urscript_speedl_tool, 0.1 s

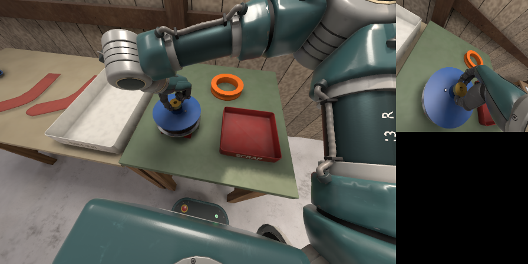R -77 325 312, 0 100 0, 52 0 86, 31, tips 16 24 124, 24 71 125, 6 71 124, -10 40 62, -21 39 57. Base. Camera 1288, 0 85 52, 100 0 0

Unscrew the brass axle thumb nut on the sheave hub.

speedl(in_tool([-0.007, 0.000, -0.001, 0.00, 0.04, -1.97]), a=5)
rq_move(212)
set_thumb([-0.001, -0.006, 0.010])
set_index([0.000, 0.000, 0.000])
set_middle([0.000, 0.000, 0.000])
set_ring([0.000, 0.000, 0.000])
set_little([0.000, 0.000, 0.000])
set_base([0.000, 0.000, 0.00])
